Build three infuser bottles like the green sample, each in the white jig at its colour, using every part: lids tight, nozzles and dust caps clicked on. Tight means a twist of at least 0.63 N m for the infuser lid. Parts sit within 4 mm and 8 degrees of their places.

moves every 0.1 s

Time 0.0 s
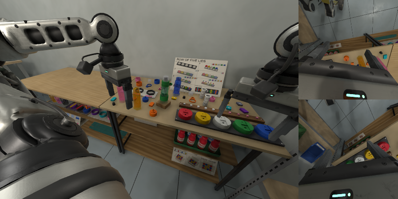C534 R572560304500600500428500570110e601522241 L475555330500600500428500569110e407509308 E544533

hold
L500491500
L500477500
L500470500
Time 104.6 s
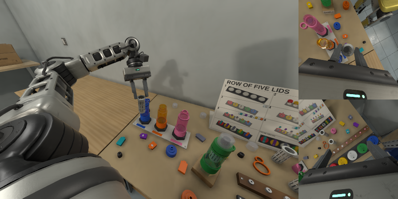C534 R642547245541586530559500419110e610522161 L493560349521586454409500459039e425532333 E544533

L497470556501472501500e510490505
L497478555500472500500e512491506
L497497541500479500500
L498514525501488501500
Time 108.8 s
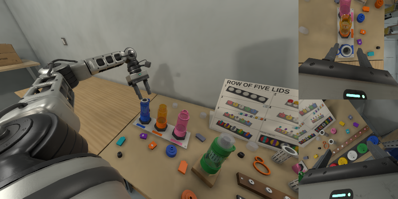C534 R642547245541586530559500419110e610522161 L498572366538588470438500422057e426534334 E544533

L518503479504463507516
L520512476503458507500
L519514476502458507500
L517515476501458508500
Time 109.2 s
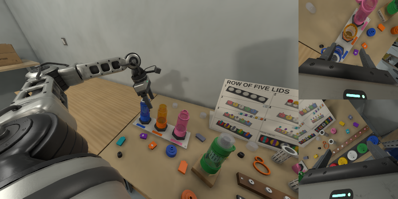C534 R642547245541586530559500419110e610522161 L506577355537593498495500400073e420535330 E544533

L517515475499458508500e511495507
L516515475498458508500e520491513
L516515475497459507500
L516515473495458507500
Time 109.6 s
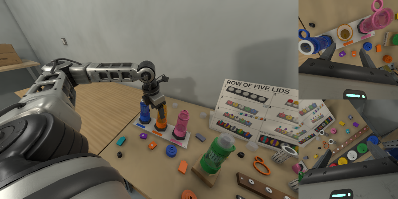C534 R642547245541586530559500419110e610522161 L514584344521597514554500416073e428532335 E544533

L516516470493456507500
L517517469493453506500
L518518467492452505500e548495514
L519520466491452503500e545499510
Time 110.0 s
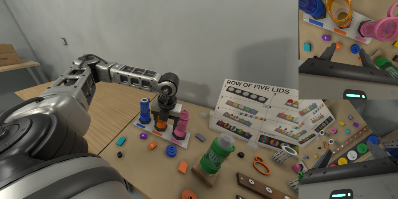C534 R642547245541586530559500419110e610522161 L521592330503599511596500471073e448530343 E544533

L520526466491453501500e539505507
L519533468491456500500
L513534478493469500500
L507530489496484499500
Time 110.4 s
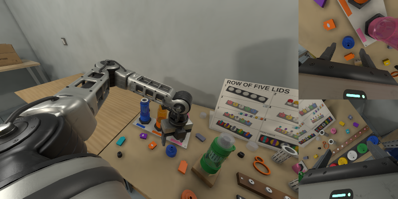C534 R642547245541586530559500419110e610522161 L528605319499600500597501525073e463534345 E544533

L502518496499494499500
L501506499
hold
hold
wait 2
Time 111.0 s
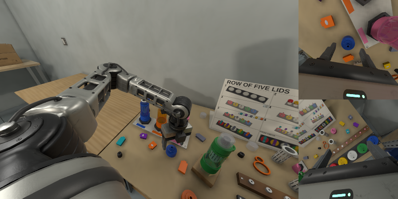C534 R642547245541586530559500419110e610522161 L529608318500600500596500527073e464537345 E544533

hold
L500512500
L500524500
L499528500
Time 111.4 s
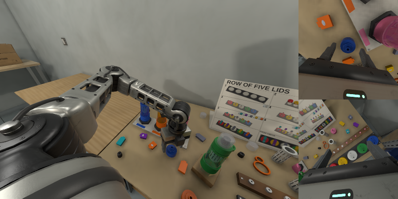C534 R642547245541586530559500419110e610522161 L529615318500600500596500527073e465539345 E544533

L499525500
L500515499
hold
L500500500
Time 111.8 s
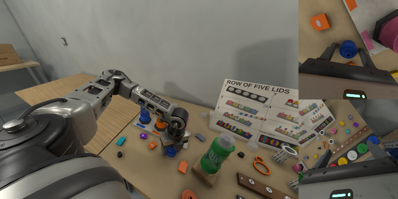C534 R642547245541586530559500419110e610522161 L529621318500600500596500527073e466543345 E544533

L500500500500500500460
L500500500500500500460
L500500500500500500460
L500500500500500500490
L500500500500500500490
L500500500500500500490
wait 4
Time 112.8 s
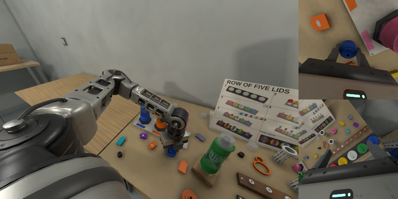C534 R642547245541586530559500419110e610522161 L529621318500600500596500527049e466543345 E544533

L500485500e497490501
L498469501500499500500e493483501
L489459507500493500500e479481501
L477457514499486500500e465482497
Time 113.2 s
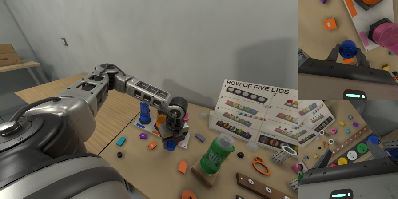C534 R642548245541587530559500419110e610522161 L525607320500600500594500534049e461538345 E544533

L467460519499481500500e453483494
L462464522500478501500
L461467527500476501500
L463469531500474501500
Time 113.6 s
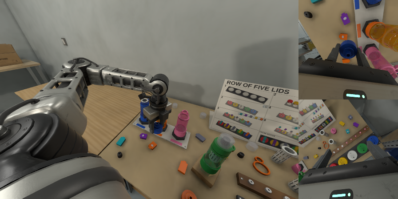C534 R642547245541586530559500419110e610522161 L509591331501600500577500564049e440532341 E544533

L468469535500473501500
L474468540500473501500
L480469545500473501500
L487470547500474500500
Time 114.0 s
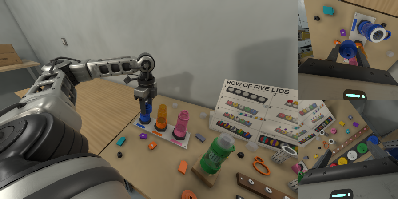C534 R642547245541586530559500419110e610522161 L498578349500600499545501589049e428532335 E544533

L491472549501475500500
L494476548501476501500
L496490537501481501500
L498503525501487500500
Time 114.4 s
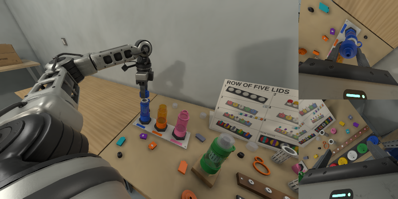C534 R642548245541586530559500419110e610522161 L495570366500600500515500599049e431530337 E544533

L499505513
L500502505500498500500
hold
hold
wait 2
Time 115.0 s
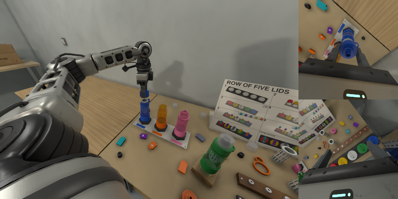C534 R642547245541586530559500419110e610522161 L495571369500600500511500599049e432530337 E544533

hold
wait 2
L500512499
L500523498
L500521499
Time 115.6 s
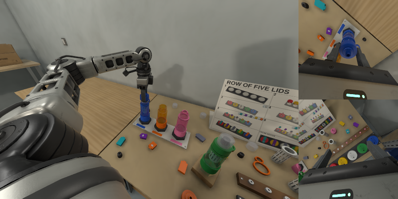C534 R642547245541586530559500419110e610522161 L495577368500600500511500599049e431531337 E544533

L500512500
L500507500
L500506500
L500504500
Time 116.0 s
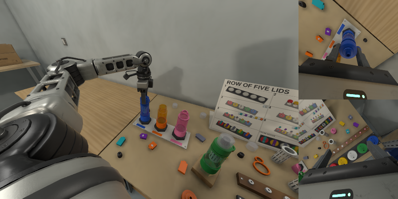C534 R642547245541586530559500419110e610522161 L495581368500600500511500599049e431532337 E544533

hold
L500500500
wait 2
L500503500
L500506500
hold
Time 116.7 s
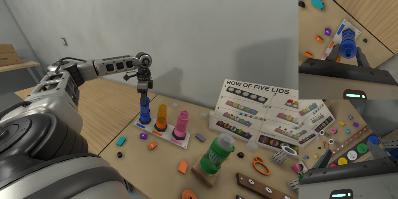C534 R642547245541586530559500419110e610522161 L495582368500600500511500599049e431533337 E544533

L500503500500503500500
L500503500500514500500e501498500
L500503500500528500500
L500503500500542500500
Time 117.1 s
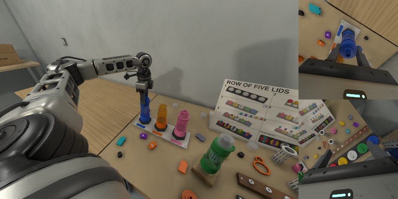C534 R642547245541586530559500419110e610522161 L496582368500600500532500595049e431532337 E544533

L500503500500551500500
L500503500500555500500
L500503500500556500500e501498500
L500503500500556500500
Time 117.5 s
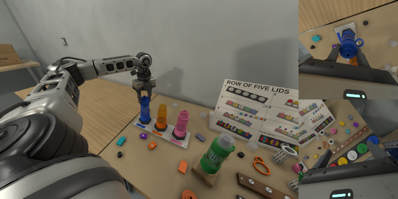C534 R642547245541586530559500419110e610522161 L496582368500600500590500544049e431532337 E544533

L500503500500556500500
L500503500500556500500
L500503500500557500500
L500503500500557500500
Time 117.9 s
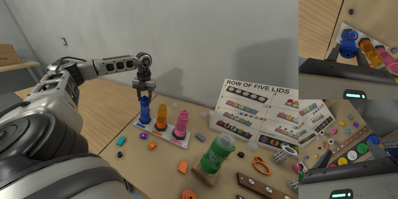C534 R642547245541586530559500419110e610522161 L496582368500600500592500462049e431532337 E544533

L500503500500556500500
L500503500500556500500e501497500
L500503500500556500500
L500503500500556500500
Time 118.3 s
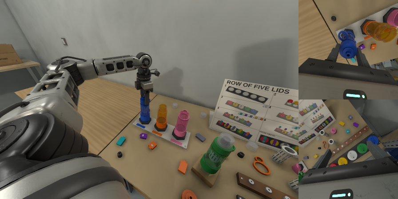C534 R642547245541586530559500419110e610522161 L496582368500600500533500406049e431532337 E544533

L500503500500556500500
L500503500500556500500
L500503500500556500500
L500503500500556500500
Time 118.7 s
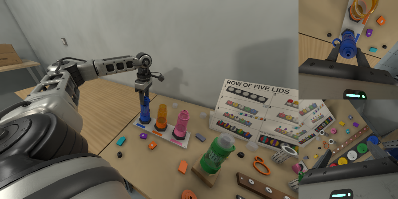C534 R642547245541586530559500419110e610522161 L496582368500600500452500412049e431533337 E544533

L500503500500557500500
L500503500500557500500e499498499
L500503500500556500500
L500502500500556500500
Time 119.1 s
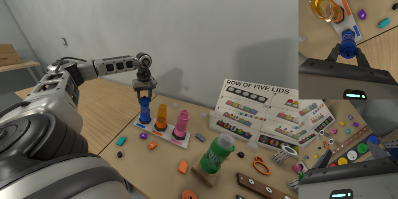C534 R642547245541586530559500419110e610522161 L496582368500600500403500477049e431532337 E544533

L500502500500556500500
L500502500500556500500
L500502500500555500500
L500502500500547500500
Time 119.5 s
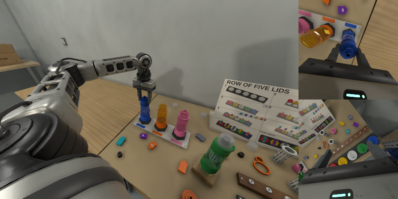C534 R642547245541586530559500419110e610522161 L496582368500600500418500557049e431533337 E544533

L500502500500536500500e499497499
L500502500500521500500
hold
hold
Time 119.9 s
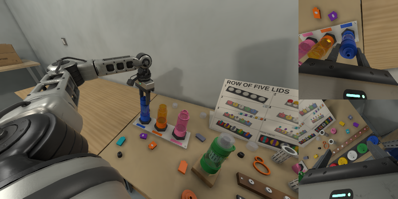C534 R642547245541586530559500419110e610522161 L496582368500600500441500581049e431532337 E544533

hold
hold
L500502500500500500516
hold
hold
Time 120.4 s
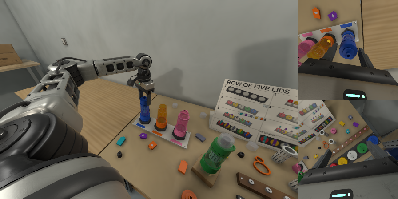C534 R642547245541586530559500419110e610522161 L496583368500600500441500581065e431532337 E544533

hold
L500500499500492500500
L500500500500479500500
L500500500500464500500
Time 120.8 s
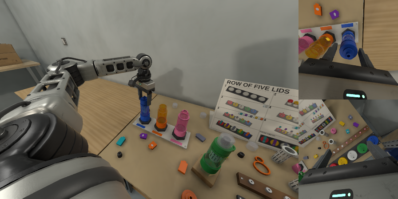C534 R642547245541586530559500419110e610522161 L496583368500600500430500571065e431533337 E544533

L500500500500452500500
L500500500500446500500
L500500500500443500500
L500500500500443500500
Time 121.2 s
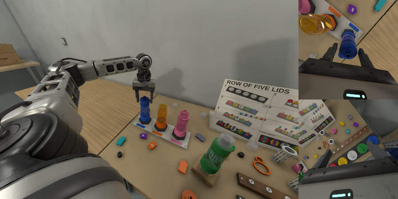C534 R642547245541586530559500419110e610522161 L496583368500600500400500501065e431533337 E544533

L500500500500443500500e499497499
L500500500500443500500
L501500500500443500500
L500500500500443500500
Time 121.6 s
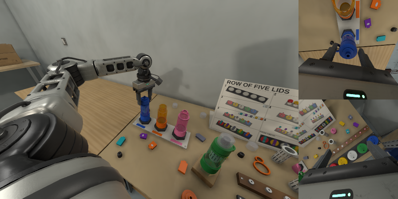C534 R642547245541586530559500419110e610522161 L496583368500600500434500425065e431533337 E544533

L500500500500443500500
L500500500500443500500
L500500500500443500500e501497500
L500500500500443500500
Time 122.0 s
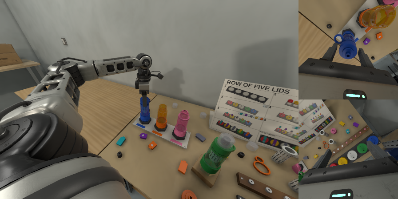C534 R642547245541586530559500419110e610522161 L496583368500600500515500401065e431532337 E544533

L500500500501443500500
L500500500500443500500
L500500500500443500500
L500500500500443500500
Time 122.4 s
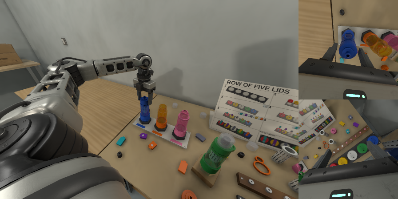C534 R642547245541586530559500419110e610522161 L496583368500600500585500447065e431533337 E544533

L500500500500443500500e501497500
L499500500500443500500
L500500500500443500500
L500501500500449500500
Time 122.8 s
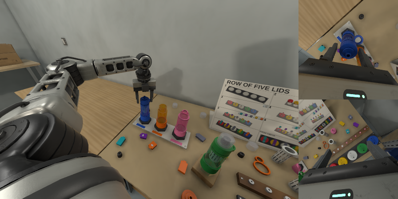C534 R642547245541586530559500419110e610522161 L496583368500600500595500531065e431532337 E544533

L500500500500458500500
L500500500500471500500
L500500500500487500500
L500500500500497500460
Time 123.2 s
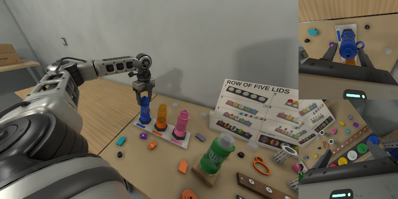C534 R642547245541586530559500419110e610522161 L496583368500600500573500569065e431533337 E544533

L500500500500500500460
L500500500500501500460
L500500500499501500490
L500500500499507500490
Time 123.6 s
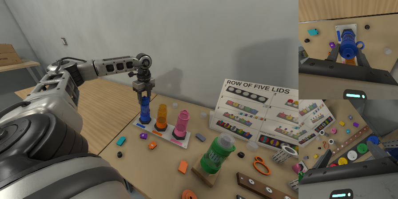C534 R642547245541586530559500419110e610522161 L496583368500600500573500568049e431532337 E544533

L500500499500520500490
L500500499500535500500
L500500500500547500500e501497500
L500500500500553500500
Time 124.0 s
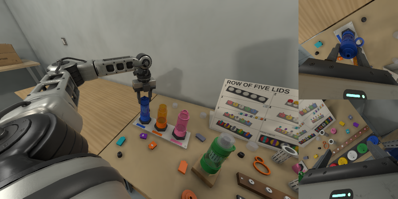C534 R642547245541586530559500419110e610522161 L495583368500600500596500526049e431532337 E544533

L500500500500554500500
L500500500500554500500
L500500500500555500500
L500500500500555500500
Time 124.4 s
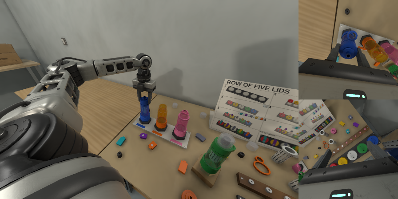C534 R642547245541586530559500419110e610522161 L496583368500600500585500447049e431533337 E544533

L500500500500555500500
L500500500500555500500e501497500
L500500500500554500500
L501500499500554500500
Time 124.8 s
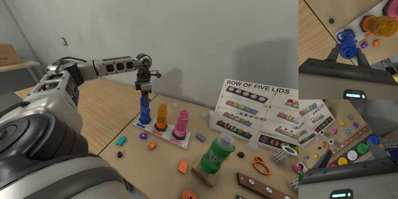C534 R642547245541586530559500419110e610522161 L495583368500600500519500402049e431532337 E544533

L501500499500555500500
L500500500500555500500
L500500500500555499500
L500500500500555499500
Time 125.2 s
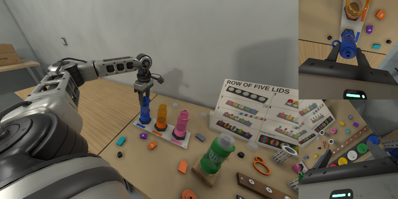C534 R642547245541586530559500419110e610522161 L495583368500600500440500420049e431533337 E544533

L501500500500555500500e501497500
L501500500500555500500
L500500500500555500500
L500500500499550499500
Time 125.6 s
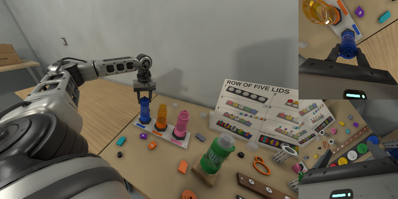C534 R642547245541586530559500419110e610522161 L495584368499600501400500491049e431533337 E544533

L500500500499541499500
L501500499500527500500
L501499499500513500500
hold
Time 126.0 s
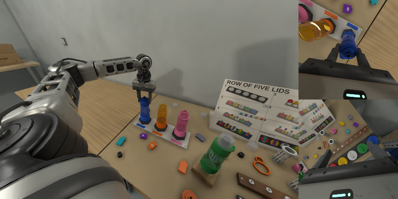C534 R642547245541586530559500419110e610522161 L495584368500600500404500529050e431533337 E544533

hold
hold
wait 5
L501499499500503499518
hold
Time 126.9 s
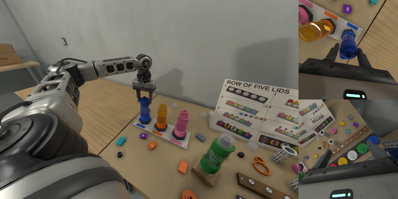C534 R642547245541586530559500419110e610522161 L496583368500600500405500531067e431533337 E544533

hold
L499500500
hold
hold
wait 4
